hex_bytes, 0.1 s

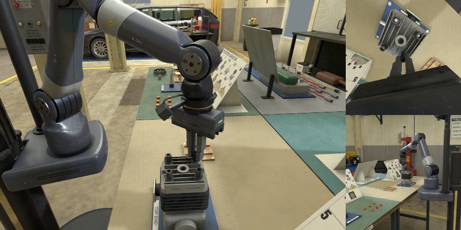R 47 314 406, 0 100 0, -76 0 65, 13. Base. Camera 505, -1 46 89, 100 3 0

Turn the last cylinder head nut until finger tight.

7FF7FF8007F881AAC9EBA800800800
